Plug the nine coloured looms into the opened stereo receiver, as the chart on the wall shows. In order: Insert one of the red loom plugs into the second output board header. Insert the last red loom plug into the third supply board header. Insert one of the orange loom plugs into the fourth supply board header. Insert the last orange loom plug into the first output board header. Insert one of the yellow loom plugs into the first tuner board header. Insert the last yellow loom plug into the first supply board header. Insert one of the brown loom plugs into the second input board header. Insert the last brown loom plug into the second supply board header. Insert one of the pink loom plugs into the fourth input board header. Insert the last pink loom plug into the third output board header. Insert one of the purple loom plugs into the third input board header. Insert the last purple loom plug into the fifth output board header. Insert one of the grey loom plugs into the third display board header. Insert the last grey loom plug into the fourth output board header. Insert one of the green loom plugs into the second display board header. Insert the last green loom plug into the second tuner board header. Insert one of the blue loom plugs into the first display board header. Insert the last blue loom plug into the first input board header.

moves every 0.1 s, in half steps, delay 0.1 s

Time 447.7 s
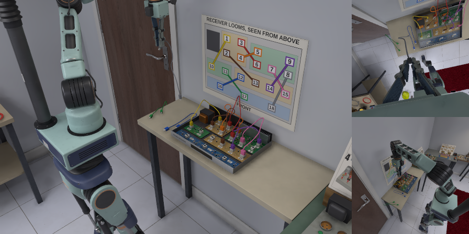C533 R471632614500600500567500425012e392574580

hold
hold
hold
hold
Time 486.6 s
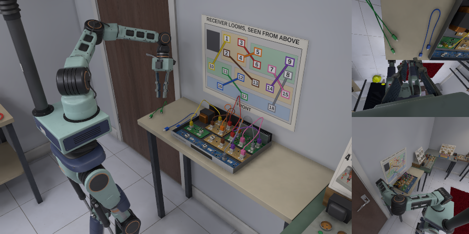C533 R465711635491590457593493464023e395624633

R487544552500476510500
R491532536501484506500
R497514518
R501504506502498501500
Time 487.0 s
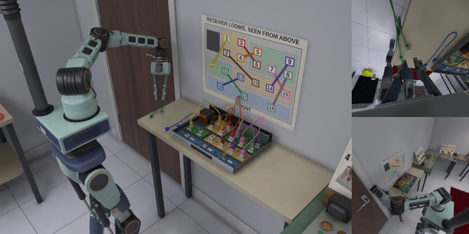C533 R462721647492588453598499482023e399633634

R500500500
R500500500
hold
hold
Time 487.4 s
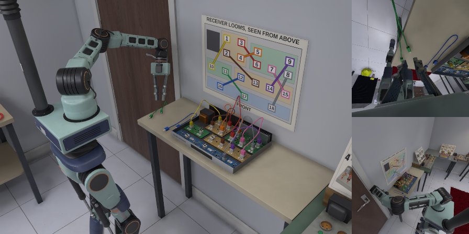C533 R462722648492588453599500483023e399634634

R500516500502492497500
R498534499505484496500
R496548499505484496500
R498554499505484496500
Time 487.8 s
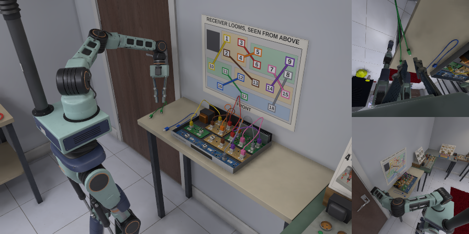C533 R462727648497589455600499490023e396634634

R498550499502490497500
R500534500
R500518500
R500506500
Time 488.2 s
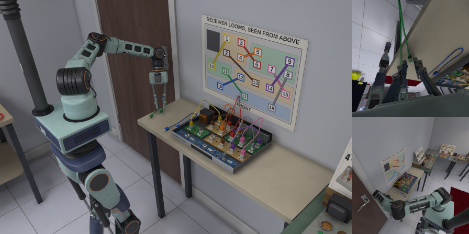C533 R462736648501590456600497496023e394639634

hold
hold
hold
R502504501493502503500
R502510501486502505500
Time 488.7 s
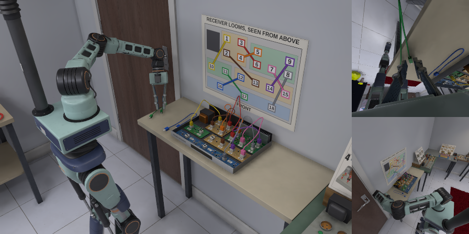C533 R462736648501590456600497496023e394639634

R503516500488502506500
R500518500493502503500
hold
R500504500500500500500
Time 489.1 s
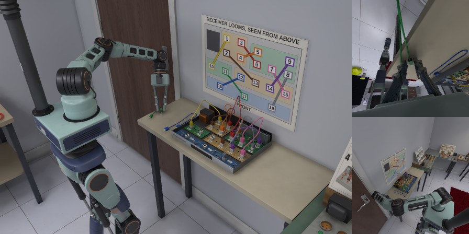C533 R462739648498586449600500495023e400645634

hold
R500500500500500500477
hold
hold
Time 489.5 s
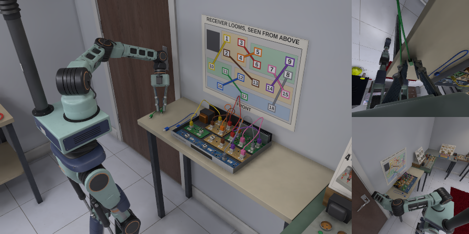C533 R462739648497586449600500494017e400646634

hold
hold
hold
hold
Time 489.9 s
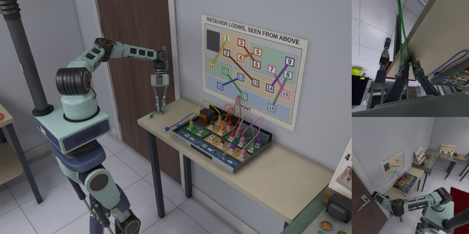C533 R462739648498586449600500495011e400646634

hold
R500472500
R500442500
R500420497504504498500
R500416490507508497500
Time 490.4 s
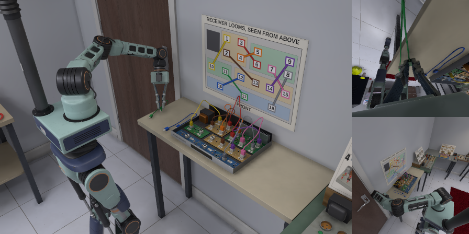C533 R462733648498586450600500495011e399641634

R501406486514512495500e464424496
R500400480517518490500e457418491
R496398478520522490500e455414484
R498398476520522490500e459416478
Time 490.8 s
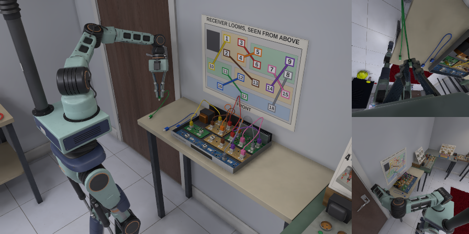C533 R462713645497591459599496485011e391625633

R498398476521522488500e458418472
R498400476521524488500e462420467
R499396474523524489500e464422464
R499396474523524489500
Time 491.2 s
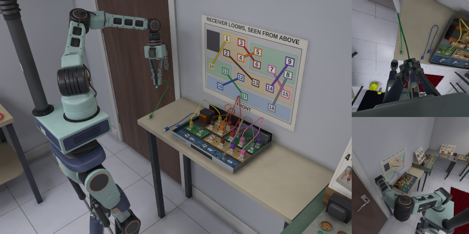C533 R461691640500597476594492467011e381606627

R499398477520522490500
R498396476520522490500
R498396476523524489500e465446453
R499398474523524489500e464454454
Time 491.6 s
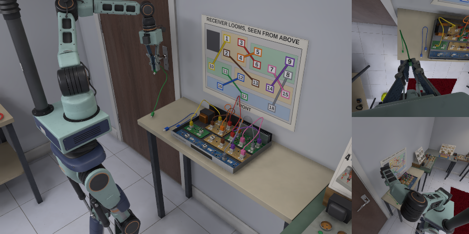C533 R461669635505600493586492450011e373590617

R499400477521522488500e466460455
R499398477521522488500e466464455
R499404477521522491500e469472460
R500412480519520491500
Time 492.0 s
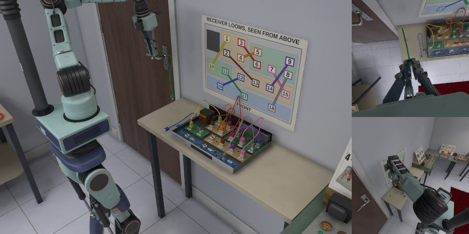C533 R461646629514599509576495435011e365581606

R501432486515516493500
R500456490509510494500
R501478496
hold
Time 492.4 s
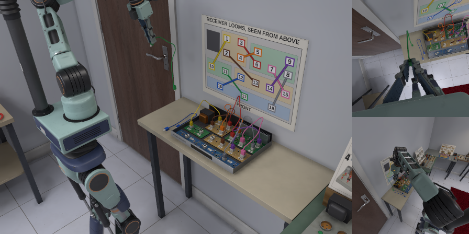C533 R461631625521596519567500426011e360577601

R502500501500500500500
hold
hold
hold
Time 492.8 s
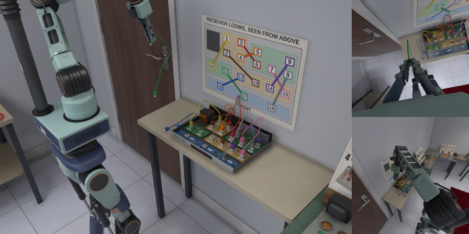C533 R461630625522596519567500426011e360577601

hold
hold
hold
hold
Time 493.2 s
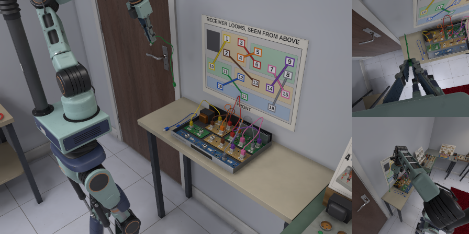C533 R461630625522596519567500426011e360577601

hold
hold
hold
hold
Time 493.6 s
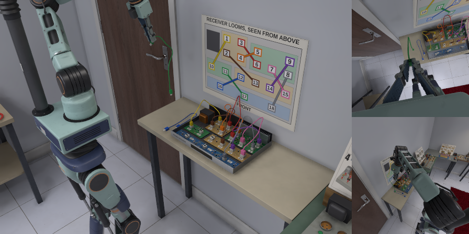C533 R461630625522596519567500426011e360577601

hold
hold
hold
hold
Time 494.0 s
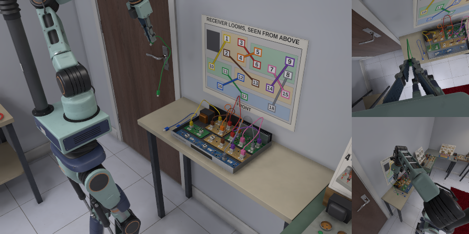C533 R461630625522596519567500426011e360577601

hold
hold
hold
hold
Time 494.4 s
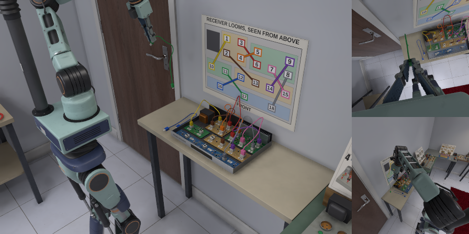C533 R461630625522596519567500426011e360577601

hold
hold
hold
hold
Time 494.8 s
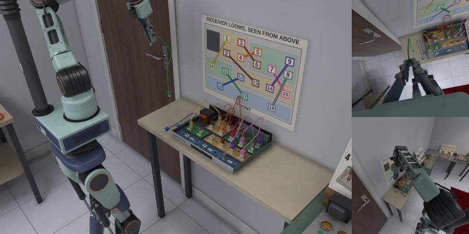C533 R461630625522596519567500426011e360577601

hold
hold
hold
hold
